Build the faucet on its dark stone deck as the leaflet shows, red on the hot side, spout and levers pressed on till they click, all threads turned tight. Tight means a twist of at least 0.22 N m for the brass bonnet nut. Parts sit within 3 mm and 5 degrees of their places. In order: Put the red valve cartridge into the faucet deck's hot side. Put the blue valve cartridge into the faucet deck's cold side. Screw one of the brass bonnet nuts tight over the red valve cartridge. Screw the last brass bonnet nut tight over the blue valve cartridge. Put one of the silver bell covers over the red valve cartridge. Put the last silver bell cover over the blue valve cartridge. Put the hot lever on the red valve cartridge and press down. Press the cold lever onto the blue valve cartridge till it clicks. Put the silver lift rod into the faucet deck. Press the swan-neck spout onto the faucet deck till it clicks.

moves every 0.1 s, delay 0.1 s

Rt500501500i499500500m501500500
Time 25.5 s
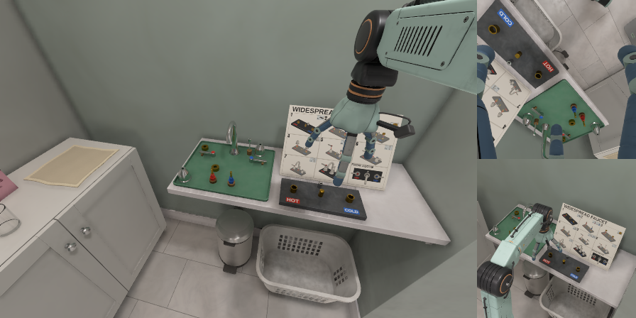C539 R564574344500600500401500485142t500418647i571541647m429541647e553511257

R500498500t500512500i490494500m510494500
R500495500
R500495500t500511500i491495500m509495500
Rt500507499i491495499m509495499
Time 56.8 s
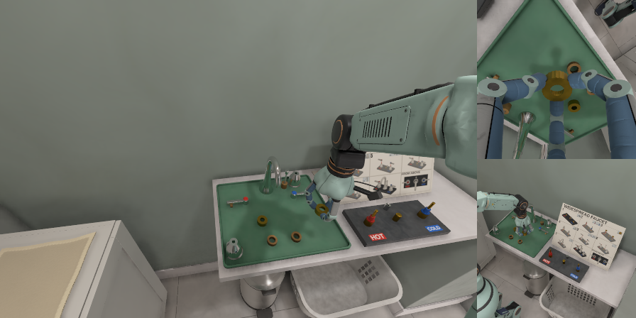C539 R566615337499600500411500454026t500479644i519512645m482511645e554512260

R554498509500491499500
R554498508500491499500
R554499508500491499500
R553501508500492499500
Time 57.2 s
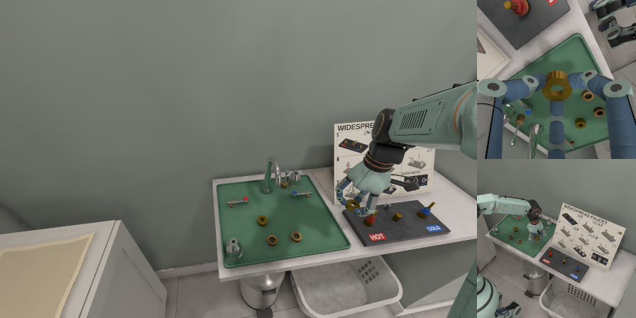C539 R589614341499600500418500442026t500479644i519512645m482511645e558514266

R551503508500493499500
R541507507500495499500t500536474i457473455
R528512504
R516511502
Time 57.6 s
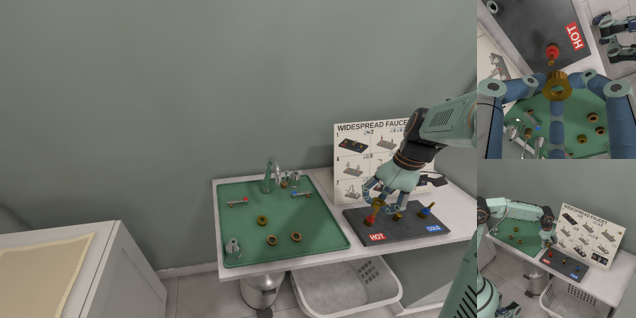C539 R608616343500600500424500435026t500479644i519512645m482511645e566518274

R506505501
hold
hold
R499502501
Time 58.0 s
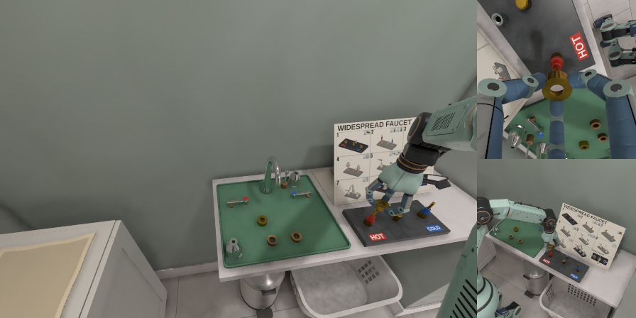C539 R611619344500600500424500435026t500479644i519511645m482511645e569520277

R498505501
R498507500
R499507500
R500506500
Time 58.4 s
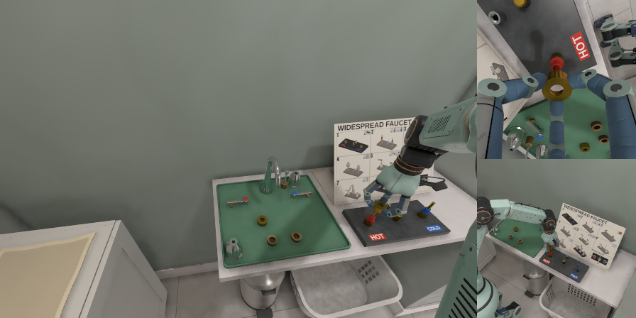C539 R611621344500600500424500435026t500479644i519511645m482511645e569520277

R500506500
R500506500
R500506500
R500509500
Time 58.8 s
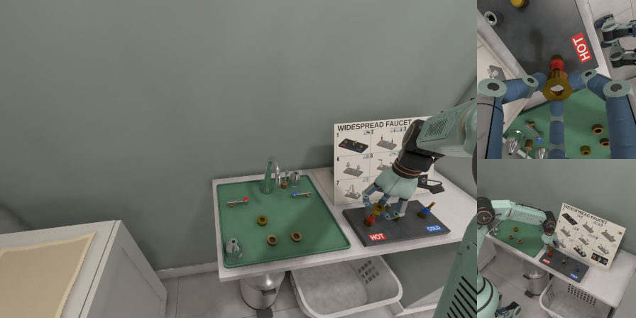C539 R611623344500600500424500435026t500479644i519511645m482511645e569521278

R500512500
R500513500
R500512501
R500512501
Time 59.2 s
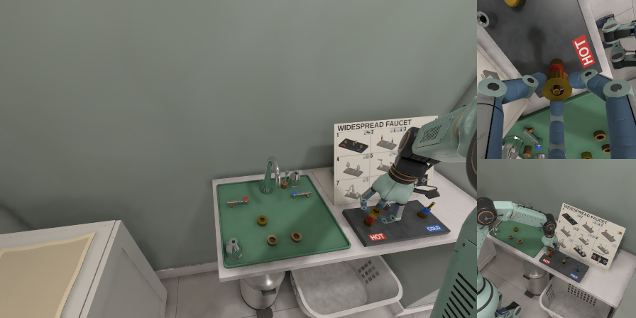C539 R611629344500600500424500435026t500479644i519511645m482511645e570522280

R500512500
R500510500
R500508500
R500508500
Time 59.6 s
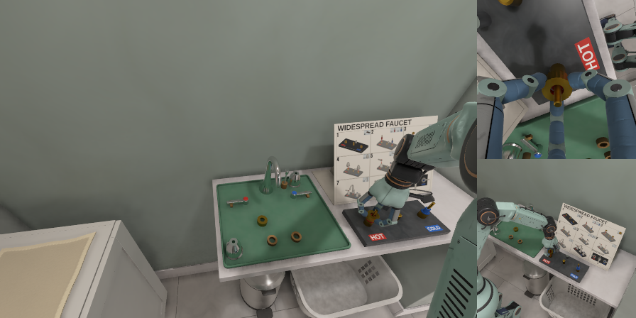C539 R611633344500600500424500435026t500479644i519511645m482511645e571523282

R500508500
R500508500
R500507500500503500500
R500504500500523500500
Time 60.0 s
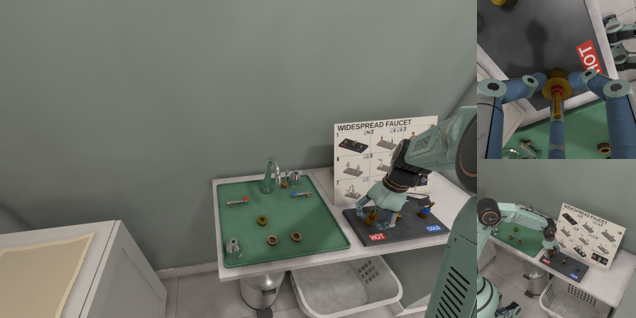C539 R611637344500600500424500436026t500479644i519511644m483511645e572524284

R500503501500544500500
R500503501500553500500
R500503500500554500500
R500503500500555500500
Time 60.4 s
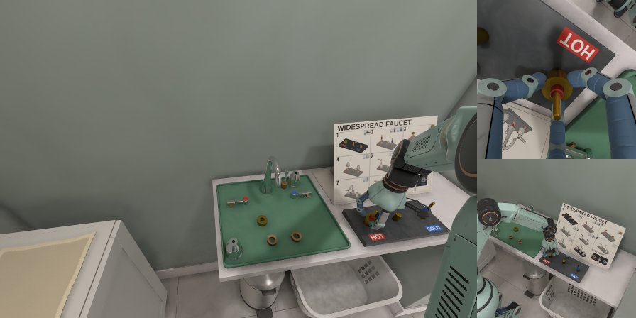C539 R611637344500600500400500493026t500479644i520510644m484511644e572524284

R499503500500555500500
R499503500500555500500
R499503500500556500500
R499503500500556500500
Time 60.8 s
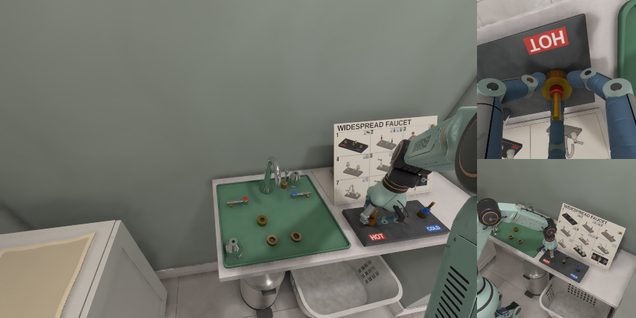C539 R611637344500600500427500568026t500478644i520510644m483511644e572524284

R499503500500555501500
R499503501500555501500
R498503501500556500500
R498503501500556500500
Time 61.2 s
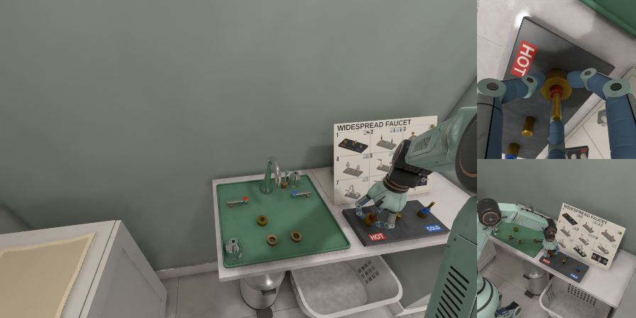C539 R611637344500600500501500600026t500478644i519510644m483510644e572525284

R498503501500555500500t500537474i456476456m543474454
R498503501500555500500
R498503502500555500500
R499503502500556500500
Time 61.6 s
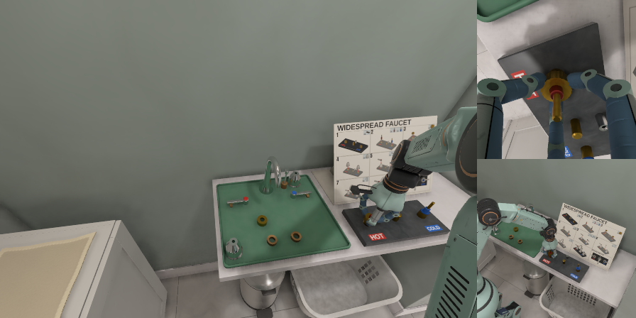C539 R611637344500600500574500568026t500479644i518511644m482510644e572524284

R499503502501556500500
R499503502501555500500
R499503502500555500500
R499503502500555500500
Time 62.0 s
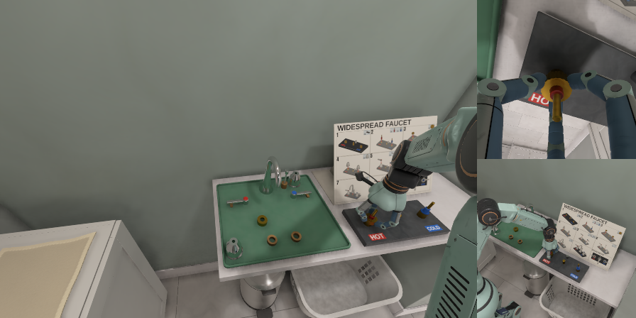C539 R611637344500600500600500492026t500479644i518512644m482510644e572524284

R499503502500556500500
R499503502500556500500
R499503502501555500500
R499503502501555500500t500536475i457473456
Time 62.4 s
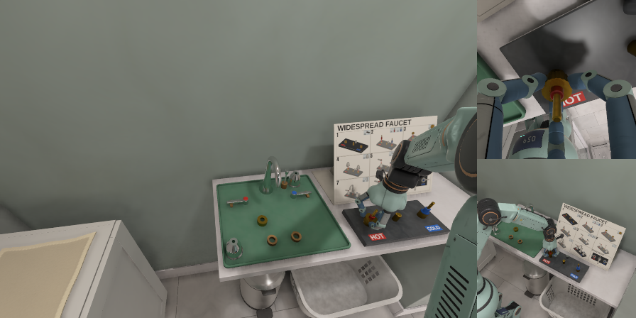C539 R611637344500600500562500421026t500479644i518512644m482510644e572525284

R500503502500556500500
R500503502500556500500
R500503502500552500500
R500503502500532500500
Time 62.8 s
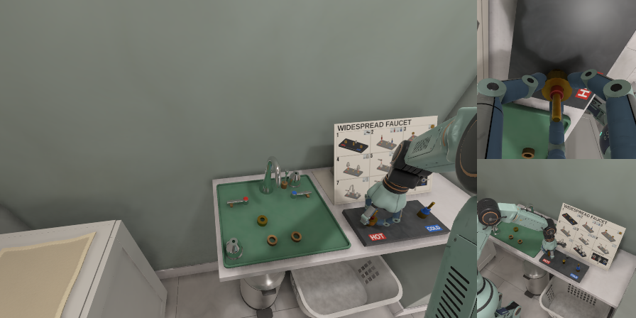C539 R611637344500600500484500401026t500479644i519511644m482510644e572524284

R500503502500512500500
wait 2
Rt500529483i464478470m537478468
Rt500511496i485491493m515491493
Rt500499500i500500501m500500501
Rt500497500i502501500m498501500
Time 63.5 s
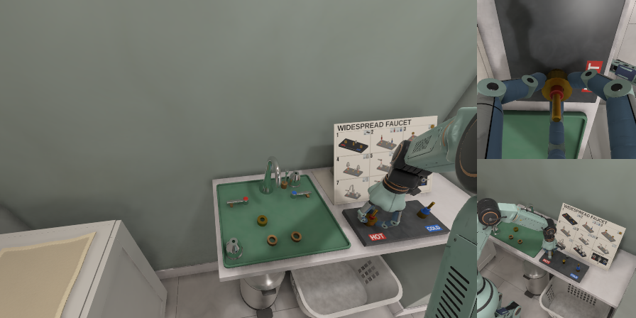C539 R611637344500600500466500406027t500479644i519512644m482511645e572524284

Rt500497500m498501500
hold
Rt500500499
Rt500501500
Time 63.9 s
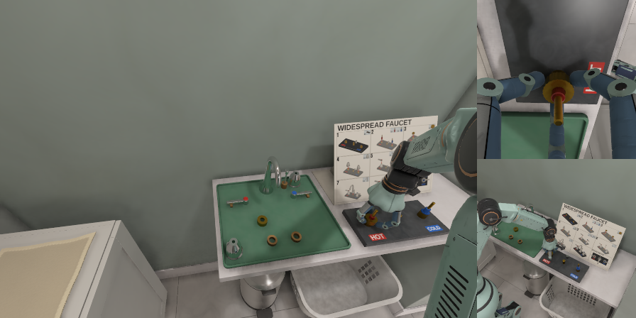C539 R611638344500600500466500406034t500475644i522513645m480513645e572525284

R500500500500496500500
R500500500500478500500
R500500500500458500500
R500500500500448500500
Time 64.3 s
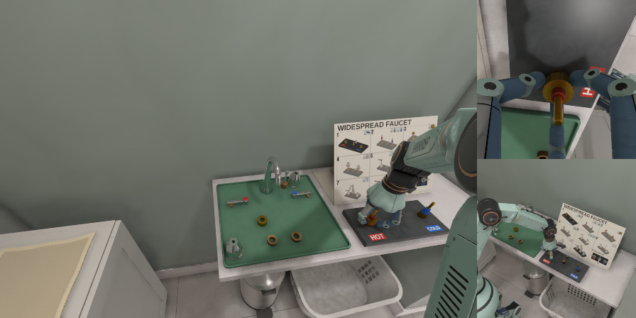C539 R611638344500600500488500401033t500476644i522514645m479512645e572525284

R500500500500448500500
R500500500500447500500i498499500
R500500500500447500500m501499499
R500500500500447500500m502499499
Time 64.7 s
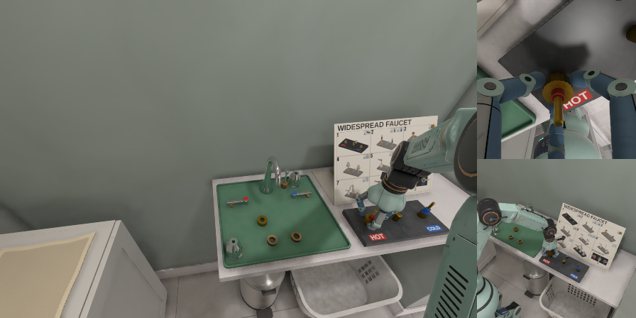C539 R611638344500600500563500422033t500476644i522513645m478512646e572525284

R500500500500448500500
R500500501500447500500i499498499
R500500501500446500500m503500499
R500500500500447500500i501500500
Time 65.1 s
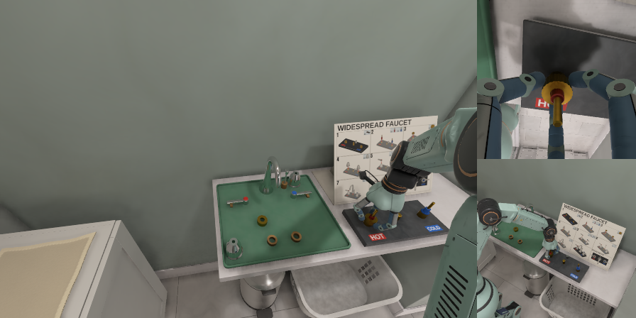C539 R611638344500600500600500491033t500476644i521513645m478512645e572525284

R500499500500447500500m505500499
R500500500500447500500
R500500501500447500500
R500500501500447500500m504499498
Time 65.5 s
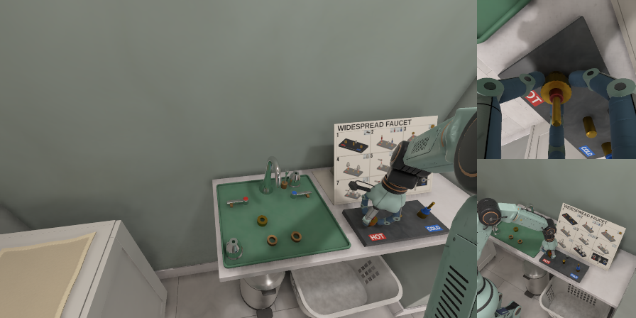C539 R611638344500600500576500565033t500476645i522513645m479513645e572525284

R500500500500447500500t500500499m504498498
R500500500500448500500t500501499
R500500500500447500500m504498499
R500500500500447500500t500502499
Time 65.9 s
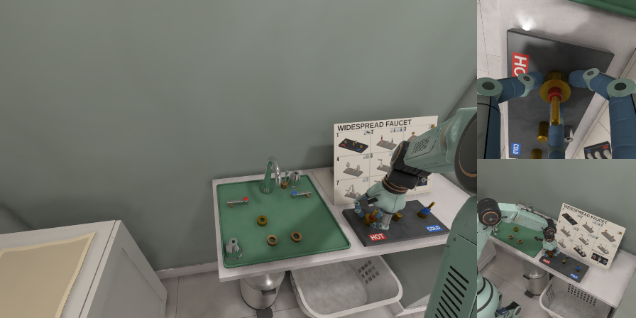C539 R611638344500600500506500600033t500475644i522513645m479512645e572525284

R500500500499447500500
R499500500499447500500
R499500501500447500500t500503499
R499500501500447500500
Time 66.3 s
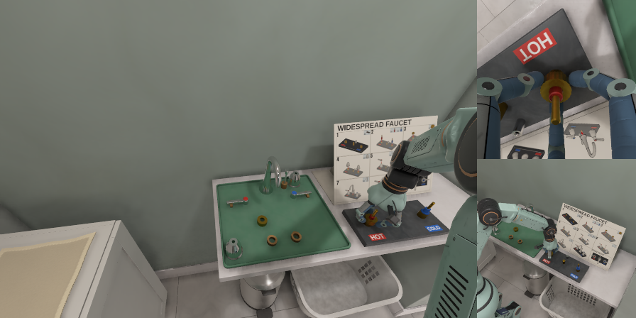C539 R611638344500600500433500574033t500475644i522513645m480511645e572525284

R500500500500450500500m503500499
R500500500500469500500m502500500
Rm501500500
hold
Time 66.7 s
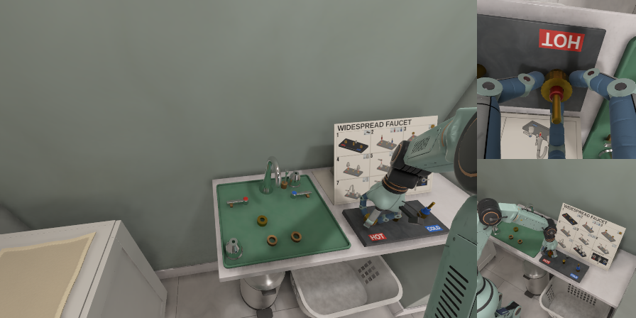C539 R611638344500600500403500526032t500476644i522513645m481512645e572525284

R499500500500500500500
Rt500503500m501500500
Rt500496503i499499502m497501502
Rt500495503
Rm497501501
Rt500501500m500499500
Rt500510497i490494496m511494496
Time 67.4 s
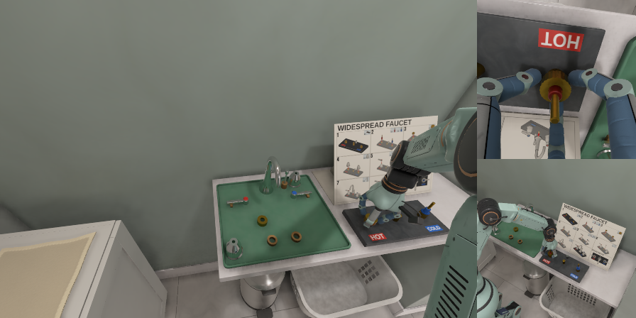C539 R611638344500600500403500526037t500471647i521512647m478513647e572525284

Rt500506500i497498500m503498500
Rt500501500i499499499m500500501
Rt500507497i489493495m509495496
Rt500516493i479487488m519489489
Rt500521490i473484483m525486484
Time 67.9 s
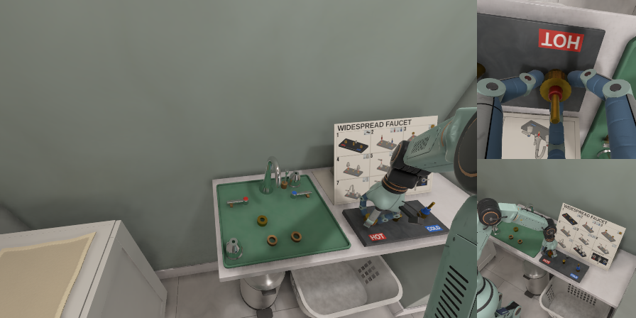C539 R611638344500600500403500526030t500475646i519511646m481511646e572525284

R501500500500504500500
R501499500500522500500t500514494i481489490m517491491
R500499500500542500500t500512494i482489490m516491491
R500499500500551500500
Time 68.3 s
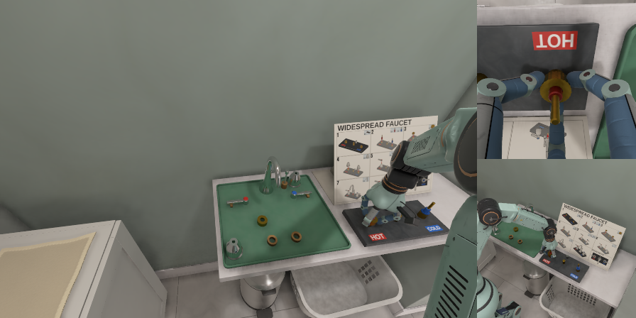C539 R611638344500600500412500547028t500476646i519511646m482511645e573525284

R500499500500553500500t500515493i479488488m518489489
R500500500500554500500t500517492i477487486m521488487
R500499500500553500500t500519491i474486484m523487486
R499499500500553500500
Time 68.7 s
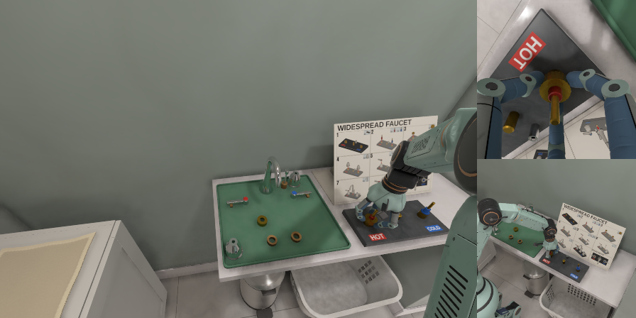C539 R611638344500600500472500596028t500476646i519510646m482510645e572525284

R499499500500553500500
R499499500500553500500
R499499500500554500500
R498499500500553500500
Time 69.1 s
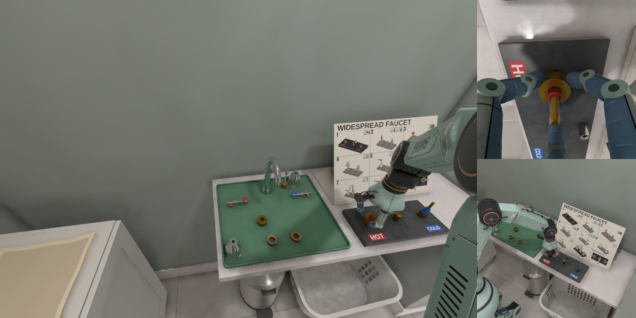C539 R611638344500600500549500587028t500476645i518510646m482510645e572525284

R498499500500554500500
R498499500500553500500i476486485m524486485
R498499501500553500500
R498499501500553500500
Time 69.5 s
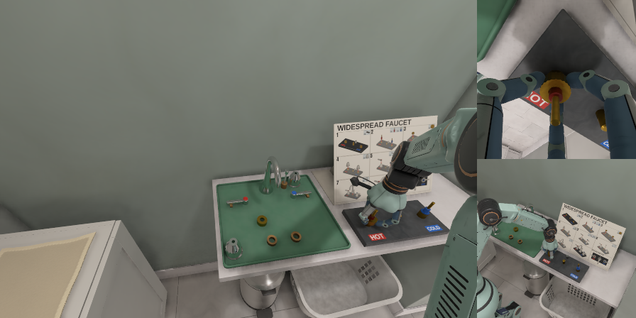C539 R611638344500600500597500525028t500477645i518511646m481511646e572525284

R498499501500553500500
R498499501500554500500
R498499502501553500500
R498499502501553500500
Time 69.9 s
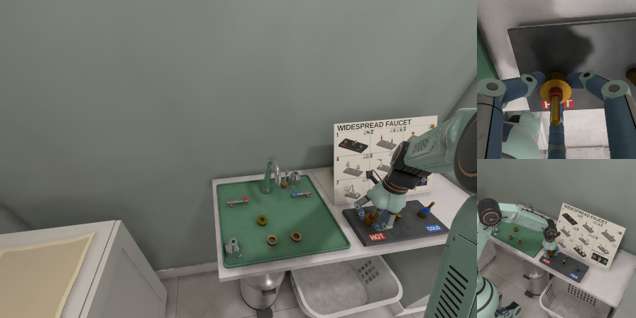C539 R611638344500600499585500448028t500477645i518511646m482511646e572525284

R498499502500553500500
R499499502500553500500
R499499502500554500500
R499499502501554500500
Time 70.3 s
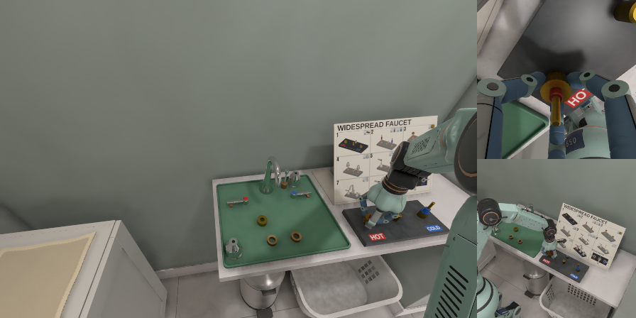C539 R611638344500600500522500402028t500477645i518511646m482511646e572525284

R499499502501549500500
R499499502500531500500
hold
hold
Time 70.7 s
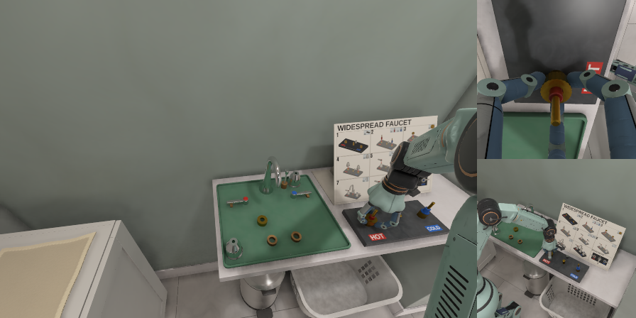C539 R611638344500600500465500406028t500477645i519511646m482511645e572525284

R500499502
Rt500513495i480489489m518488489
Rt500504498i493496497m507496497
Rt500499500i501500500m499500500
Rt500497500i502501500m497501500
Rt500496500i503502500m496502500
Rt500496500m497501500
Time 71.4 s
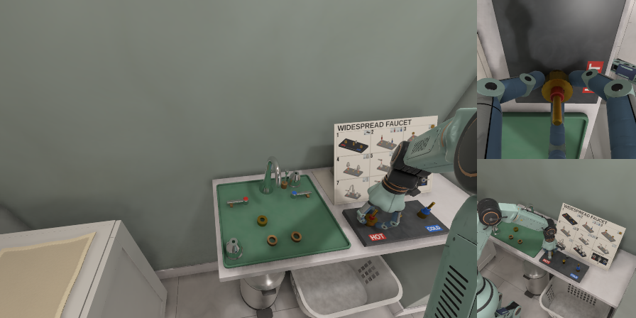C539 R611638344500600500465500406033t500475645i521513647m480513646e573525284

Rt500499500
hold
R500500500500497500500i502501500m498501500
R500500500500478500500t500499501i503501500m497501500
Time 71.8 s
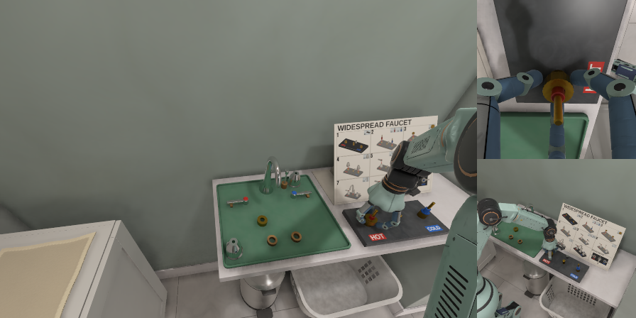C539 R611638344500600500465500406037t500473645i523514646m478514646e573525284

R500500500500457500500t500498501
R500500500500449500500t500497501
R500500500500448500500m498500501
R500500500500447500500
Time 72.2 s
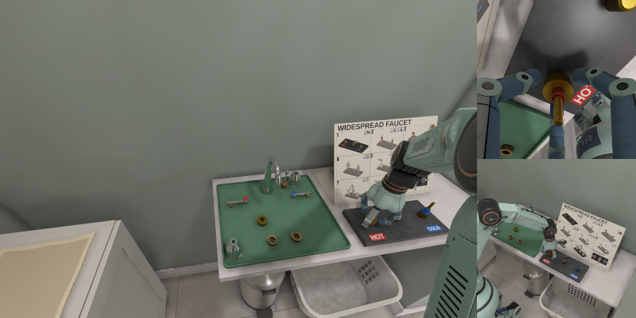C539 R611638344500600500526500404042t500471646i526515647m475515646e572525284

R500500500500447500500
R500500500500446500500
R500500500500447500500
R500500499500447500500
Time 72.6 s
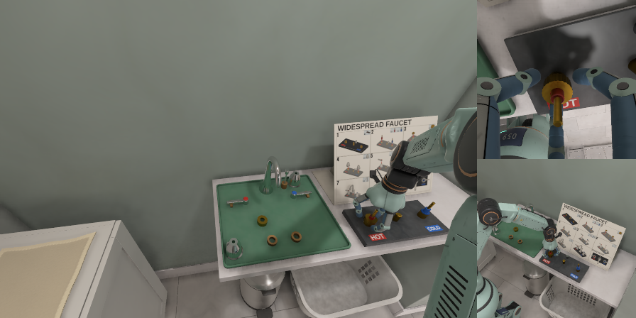C539 R611638344500600500588500452044t500470646i526515647m474515647e572525284

R500500499500446501500
R500500500500447501500
R500500500500448500500
R500500500500447500500
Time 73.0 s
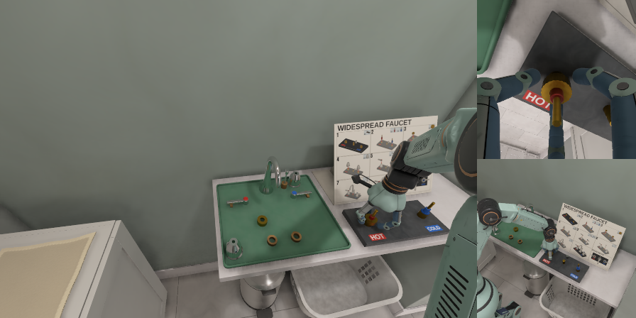C539 R611638344500600500595500530044t500470646i526515647m474515647e572525284

R500500500500447500500
R501500500500447500500
R500500500500446500500
R500500500500447500500
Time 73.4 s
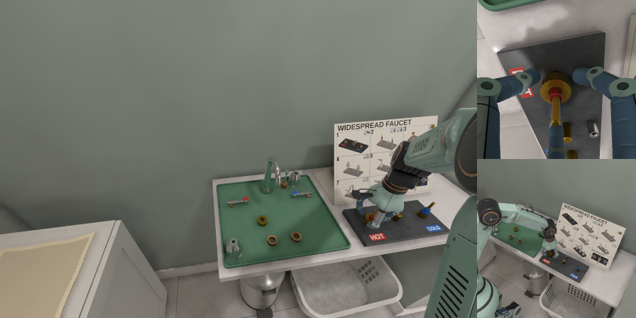C539 R611638344500600500545500589044t500470646i526515647m474515647e572525284

R500500500500447500500
R500500500500448500500
R500500500500447500500
R500500500500446500500
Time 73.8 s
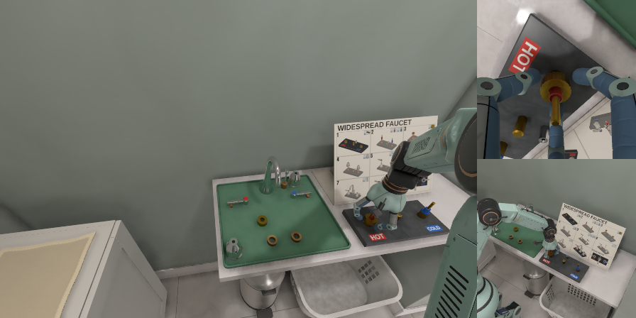C539 R611638344500600500467500594044t500470646i526515647m474515647e572525284

R500500500500447500500
R500500500500447500500
R500500500500450500500
R500500500500469500500
